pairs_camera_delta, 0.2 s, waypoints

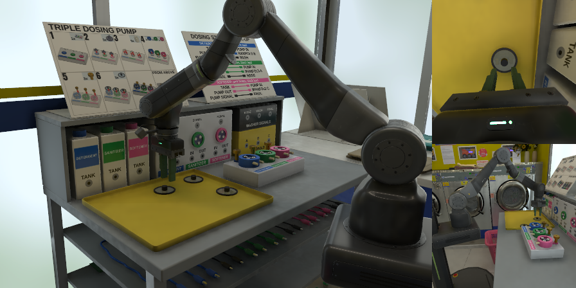R -148 98 1132, -1 97 24, -67 -18 72, 32. Base. Camera 418, 1 -97 -24

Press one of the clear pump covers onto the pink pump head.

position x=-10 y=+5 z=-6 rotation rx=+0.1 ry=-6.3 rz=-1.4 | base forward=+0 left=+0 turn_left=+0.0
